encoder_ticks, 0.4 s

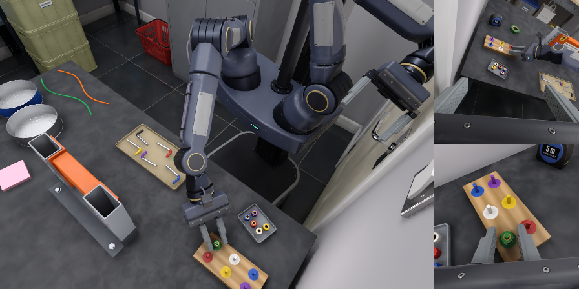R joints -37 76 -9 59 53 29 97, 567 286 843, 20 72 -66, 96 -27 -1, 30. L joints 94 -44 -12 130 48 94 94, 188 347 1110, 82 -5 -57, 21 -91 37, 110. Torso joints 465. Camera 723 405 1523, -43 -42 -80, -75 66 6
1626,2910,1949,2720,2646,2373,3155,30,3113,1550,1907,3524,2594,3118,3115,110,465

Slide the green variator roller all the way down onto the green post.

1616,2885,1938,2732,2640,2385,3172,30,3113,1550,1907,3524,2594,3118,3115,110,465
